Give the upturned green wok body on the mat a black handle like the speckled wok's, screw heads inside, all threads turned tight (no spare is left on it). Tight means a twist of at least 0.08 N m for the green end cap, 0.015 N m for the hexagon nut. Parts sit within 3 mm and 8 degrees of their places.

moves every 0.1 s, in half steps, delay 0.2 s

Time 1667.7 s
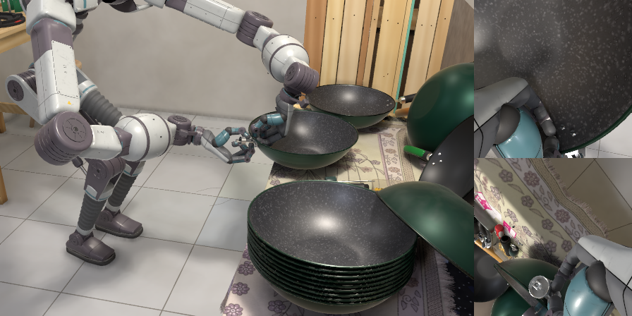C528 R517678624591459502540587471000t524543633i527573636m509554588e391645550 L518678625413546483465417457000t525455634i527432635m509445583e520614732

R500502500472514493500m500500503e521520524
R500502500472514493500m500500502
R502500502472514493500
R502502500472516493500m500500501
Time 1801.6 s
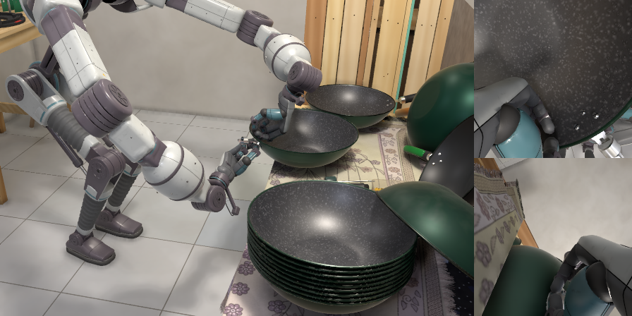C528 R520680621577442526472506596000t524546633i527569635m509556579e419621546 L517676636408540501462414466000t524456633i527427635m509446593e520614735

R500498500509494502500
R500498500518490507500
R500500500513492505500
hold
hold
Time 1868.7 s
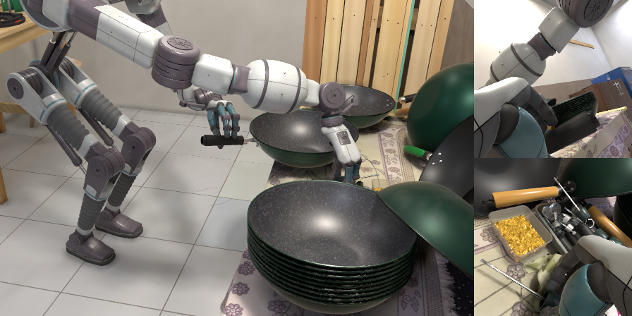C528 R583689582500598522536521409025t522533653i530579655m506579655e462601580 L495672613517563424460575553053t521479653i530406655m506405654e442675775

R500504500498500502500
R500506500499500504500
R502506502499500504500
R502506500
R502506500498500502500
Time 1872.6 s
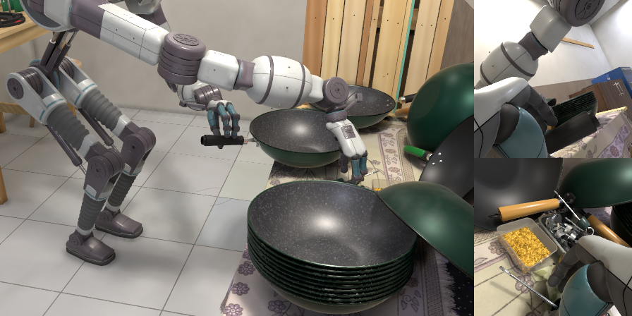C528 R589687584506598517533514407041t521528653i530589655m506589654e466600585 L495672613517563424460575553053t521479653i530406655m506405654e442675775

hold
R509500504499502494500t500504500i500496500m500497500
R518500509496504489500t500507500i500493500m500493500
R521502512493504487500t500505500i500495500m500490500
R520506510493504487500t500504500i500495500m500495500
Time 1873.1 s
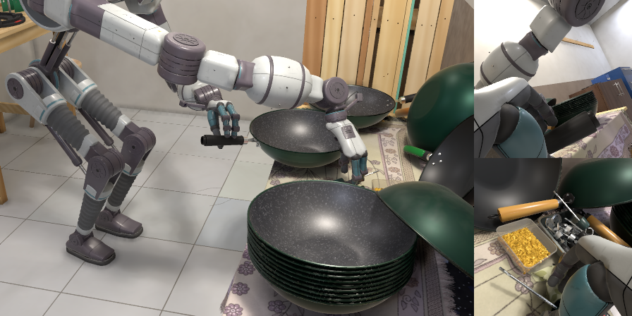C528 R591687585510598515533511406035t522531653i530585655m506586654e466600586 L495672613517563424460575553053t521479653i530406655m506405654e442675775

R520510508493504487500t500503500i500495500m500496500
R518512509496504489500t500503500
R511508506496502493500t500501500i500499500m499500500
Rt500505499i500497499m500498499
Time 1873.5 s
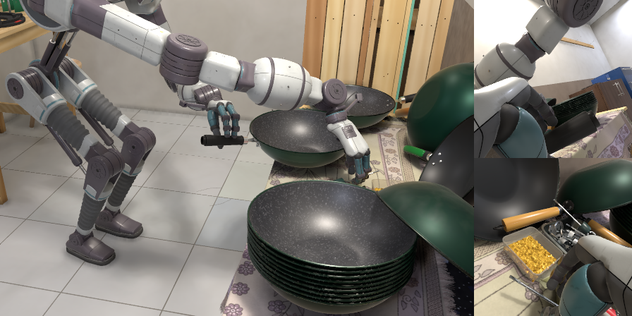C528 R596688586519598511530504405024t522535653i530579655m506579655e467602589 L495672613517563424460575553053t521479653i530406655m506405654e442675775

Rt500501500i500499500m500499500
Rt500502500i500498500
Rt500506499i500496499m500498500
Rt499500500i500501500m500501500
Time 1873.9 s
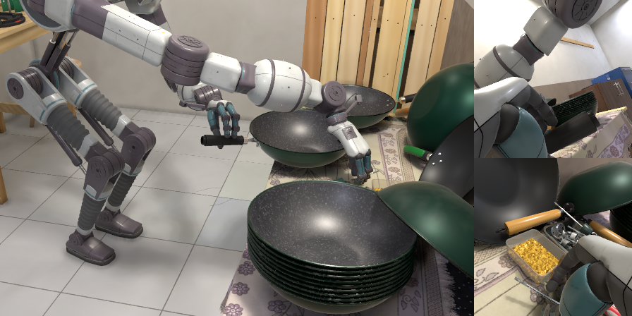C528 R596689586520597510530503405020t522537653i530577654m506578654e467602590 L495672613517563424460575553053t521479653i530406655m506405654e442675775

Rt499500500i500499500m500498500
Rt500502501i500498501m500495500
R500500502m500495500
Rt500504500i500495500m500495500
Rt500505500i500494500m500495500
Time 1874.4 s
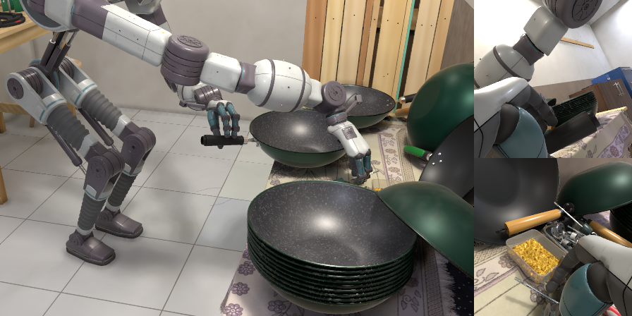C528 R596689586520597510530503405014t521540653i530575655m506575654e467602590 L495672613517563424460575553053t521479653i530406655m506405654e442675775

Rt500505500i500494500m500495500
Ri500494500m500495500
Rt500505500i500495500m500495500
Rt500502499i500498499m500499499
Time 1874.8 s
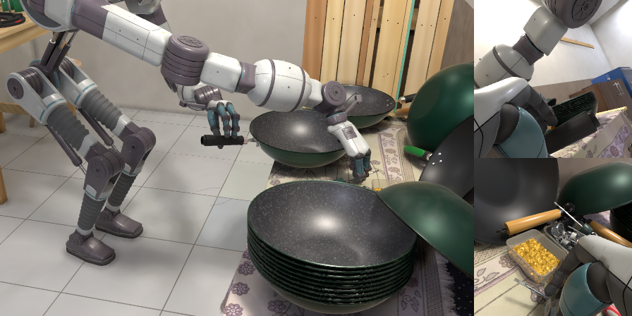C528 R596689587520597510530503405002t522546654i530568655m506569655e467602590 L495672613517563424460575553053t521479653i530406655m506405654e442675775

Rt501508497i500495498m500499499
Rt501514494i500492496m500497497
Rt502516494i500490496m500495498
Rt501512496i499491497
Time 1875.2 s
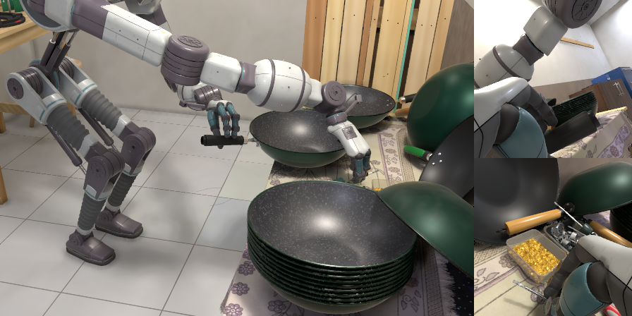C528 R596689587520597510530503405000t522547653i530566655m506568654e467602590 L495672613517563424460575553053t521479653i530406655m506405654e442675775

Rt501510497i499492497
hold
Rt502511496i500491496
Rt502509497i500493497m501500500
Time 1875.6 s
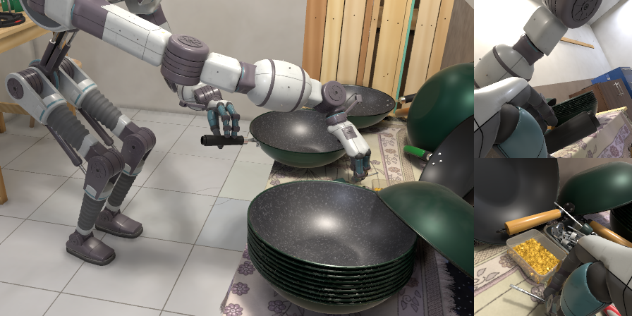C528 R596689587520597510530503405000t521552651i529565654m506564653e467602590 L495672613517563424460575553053t521479653i530406655m506405654e442675775

Rt501500500i500501499m500506501
Rt501490501i500509500m500511501
Rt500488502i500511501m500511502
Ri500509501
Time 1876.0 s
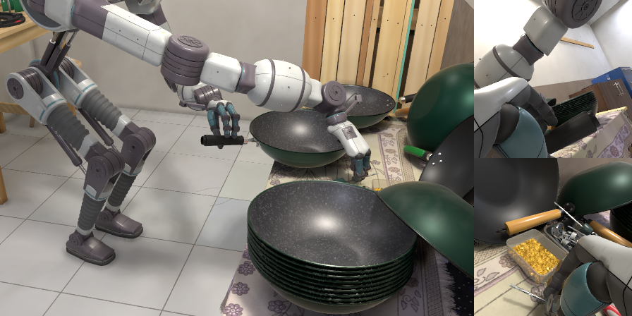C528 R596689587520597510530503405000t521552652i530566654m506567653e467602590 L495672613517563424460575553053t521479653i530406655m506405654e442675775

hold
Rm500501500
hold
hold
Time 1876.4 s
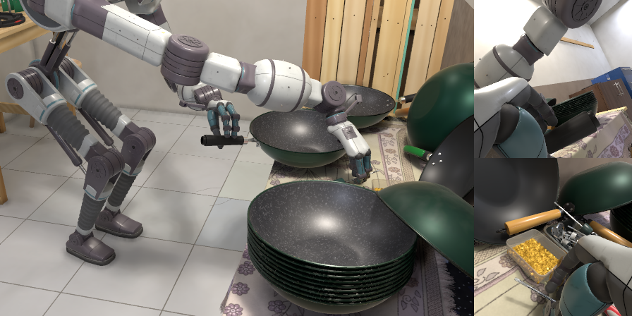C528 R596689587520597510530503405015t521540653i530576655m506576655e467602590 L495672613517563424460575553053t521479653i530406655m506405654e442675775

hold
R500502500
R500504500
R500504502
R500504502
hold
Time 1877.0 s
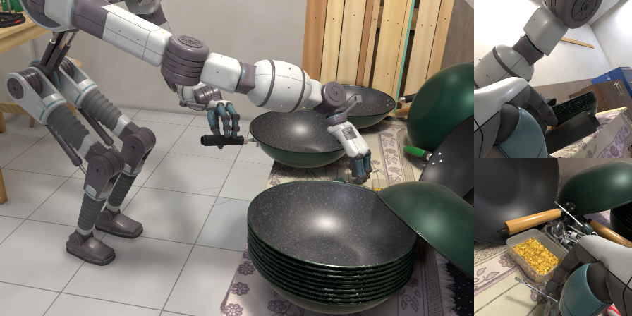C528 R597689587520597510530503405016t521540653i530576655m506576655e467602590 L495672613517563424460575553053t521479653i530406655m506405654e442675775

R500502500
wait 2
Rt500501500i500499500m500499500
R500498500t500505500i500496500m500496500
R500498498t500506500i500495500m500495500
Rt500506500i500494500m500495500
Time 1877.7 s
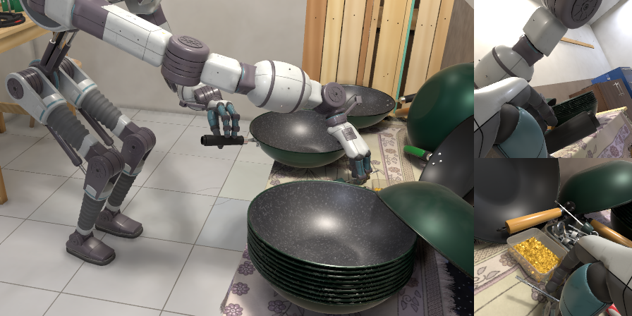C528 R597690587520597510530503405015t521541653i530576655m506575655e468603590 L495672613517563424460575553053t521479653i530406655m506405654e442675775

Rt500505500i500494500m500495500
Rt500505500i500494500m500495500
Rt500500499i500494500m500499500
Rt500504499i500497499m500499499
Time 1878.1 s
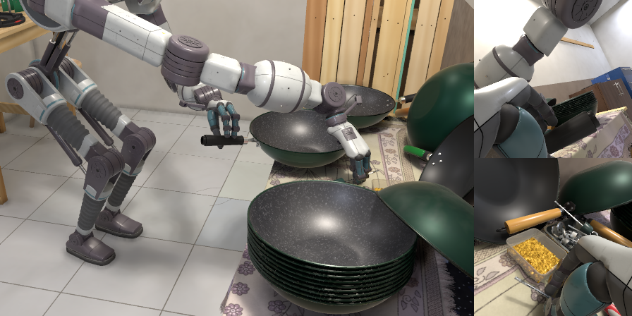C528 R596689587520597510530503405003t521546654i530569655m506570655e467602590 L495672613517563424460575553053t521479653i530406655m506405654e442675775

Rt501510497i500494497m500497498
Rt502516495i499492496m500495497
Ri499491496
Rt502515495i499490496m500494498
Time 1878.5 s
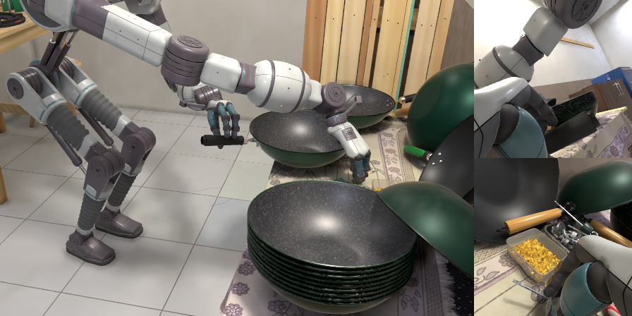C528 R596689587520597510530503405001t521547654i530567655m506569655e467602590 L495672613517563424460575553053t521479653i530406655m506405654e442675775

hold
R500498500m500495498
R500494500
R500488500
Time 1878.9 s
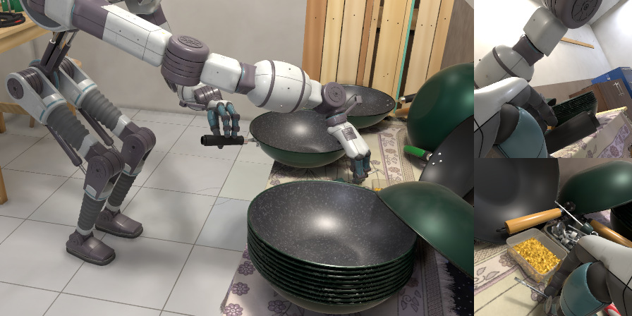C528 R596689587520597510530503405000t521548653i529567655m506568655e467602590 L495672613517563424460575553053t521479653i530406655m506405654e442675775

R500482500
R500478500
R500474500
R500472498
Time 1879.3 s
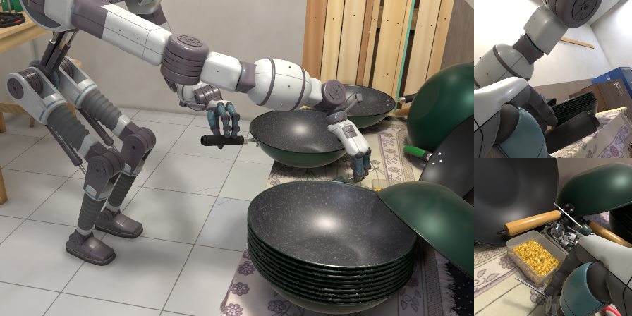C528 R597686587520597510530503405000t521548653i529567654m505568655e467601588 L495672613517563424460575553053t521479653i530406655m506405654e442675776

R500480498
hold
hold
hold
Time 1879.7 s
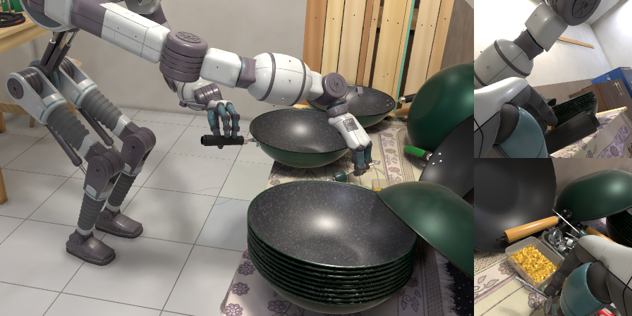C528 R596682587520597510530503405000t521548653i529567654m505568655e467599586 L495672613517563424460575553053t521479653i530406655m506405654e442675776

R500498500
R500490500e500490502 L500502500e498494500
R502482500e501480504 Le496486501
R502474500e502472508 Le492480500
R500472502e500468508 Le490476500
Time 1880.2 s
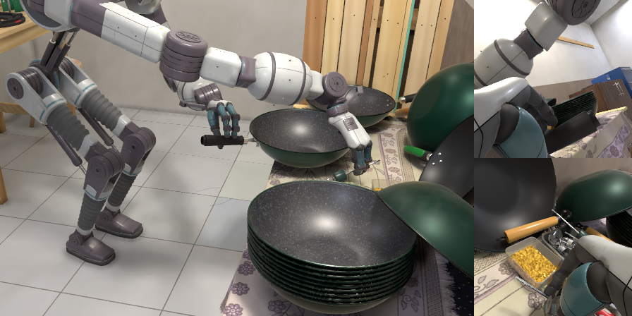C528 R597681586520597510530503405000t521548653i529567654m505568655e467596587 L495672613517563424460575553053t521479653i530406655m506405654e441674776

R500468500e500462508 Le492470500
R500464500e500458510 L500502500e492468500
R500460498e500456508 Le489466498
R500460500e498456509 Le489466498
